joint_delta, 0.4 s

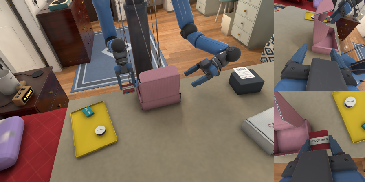R joints -11 -4 120 -4 -85 6, 507 -149 122, 53 3 -85, 7 -100 1, 62. L joints 19 24 71 66 -106 -91, 563 178 142, 6 -91 -42, -100 -7 2, 82. Torso joints 617. Base. Camera 1227 -103 716, -75 0 -66, 12 98 -14

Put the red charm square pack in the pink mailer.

R328540460414477658498 B500500500
